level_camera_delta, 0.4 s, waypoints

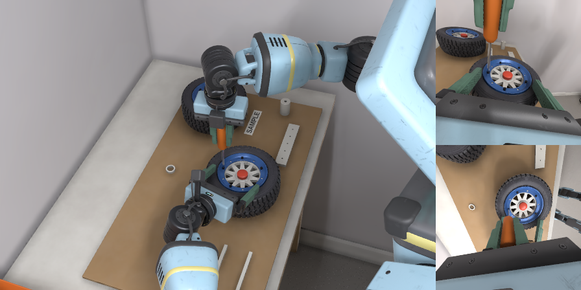R -24 894 839, -1 100 -1, 97 0 -24, 22. L -3 980 787, 52 27 81, 84 0 -54, 110. Base. Camera 1078, -3 74 68, 100 4 0

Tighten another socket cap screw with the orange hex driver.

R499503501500609500491 L500505500498500500500 B500500500
